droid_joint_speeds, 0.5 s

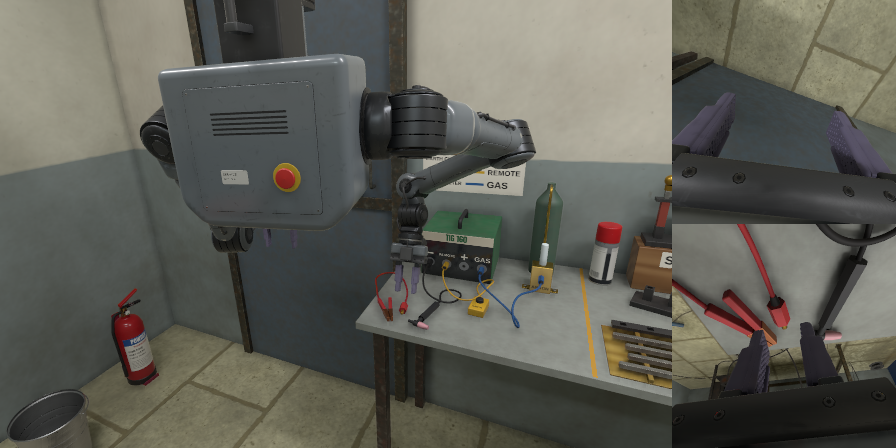R joints 76 37 -111 100 -72 6 -21, 321 -193 821, -41 4 -91, -11 -99 0, 34. L joints 25 2 8 75 -12 -99 4, 568 298 823, 0 0 -100, 0 100 0, 94. Torso joints 536. Base. Camera -659 -318 1379, 89 29 -34, 29 -96 -6

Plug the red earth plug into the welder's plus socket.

[-0.15, -0.12, -0.10, -0.18, 0.13, -0.11, -0.18, 0.67, 0.00, 0.00, 0.00, -0.01, 0.00, 0.01, 0.00, 0.00, 0.003, 0.000, 0.000, 0.000]
